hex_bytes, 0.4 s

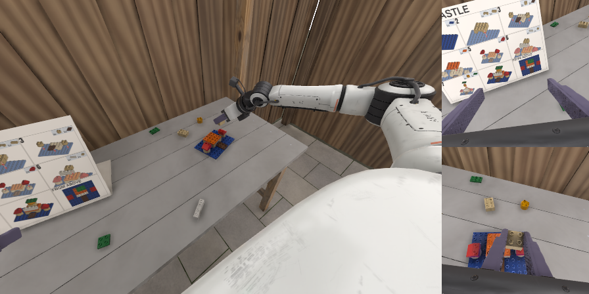R -4 431 594, -51 71 49, 69 0 72, 31. L -500 370 87, -18 64 75, 97 0 23, 128. Base. Camera 560, 0 72 70, 100 0 0

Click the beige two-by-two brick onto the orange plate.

77D657A8194D8146AAD6A800800800800800800000800800800
